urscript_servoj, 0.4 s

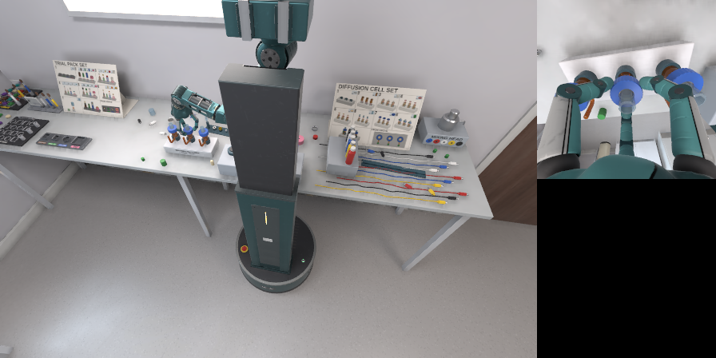R joints -80 25 81 -18 -71 -152, 196 489 126, 0 0 -100, -60 -80 0, 45, tips 0 -30 153, 26 15 153, -28 16 153. Torso joints 835. Base. Camera -699 -157 986, 60 16 -79, 21 -98 -3
servoj([-1.4007, 0.4446, 1.4124, -0.3119, -1.2350, -2.6604])
rq_move(177)
set_thumb([0.000, -0.030, 0.153])
set_index([0.026, 0.015, 0.153])
set_middle([-0.028, 0.016, 0.153])
set_torso([0.835])
set_base([0.000, 0.000, 0.0000])

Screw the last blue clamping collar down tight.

servoj([-1.4785, 0.6163, 1.1031, -0.6892, -1.6034, -1.7712])
rq_move(207)
set_thumb([0.000, -0.020, 0.148])
set_index([0.013, 0.007, 0.147])
set_middle([-0.013, 0.008, 0.147])
